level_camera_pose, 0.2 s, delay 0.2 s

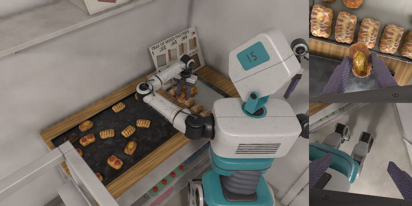R 585 868 896, -13 98 -15, 98 15 16, 128. L 177 1089 1119, 0 100 -1, 90 -1 -45, 47. Base. Camera 1183, 0 72 70, 100 0 0
R646717474487598485598515516128 L544772530500600499590499455047 B500500500

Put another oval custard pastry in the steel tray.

R646717474487598485598516516128 L564775544500600500576500435046
